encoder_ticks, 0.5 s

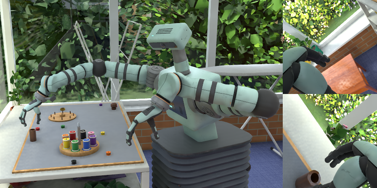R joints 103 60 -91 65 99 -56 50, 737 -284 99, 0 0 -100, 100 0 0, 45, tips 12 11 105, 20 68 106, 5 68 105. L joints -25 102 59 124 111 -82 66, 452 359 212, 0 0 -100, -100 0 0, 81, tips 13 10 103, 18 -89 104, 3 -90 105. Torso joints 139. Base. Camera 871 1299 634, -39 -89 -25, -92 40 0
3223,2732,1015,2791,3174,1411,2616,45,12,11,105,20,68,106,5,68,105,1768,3214,2722,3464,3310,1111,2800,81,13,10,103,18,-89,104,3,-90,105,139,0,0,2048

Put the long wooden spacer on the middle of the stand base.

3195,2723,1012,2793,3141,1445,2626,41,12,15,105,20,65,106,5,65,105,1768,3214,2722,3463,3310,1111,2799,81,13,10,103,18,-89,104,3,-90,105,139,0,0,2048
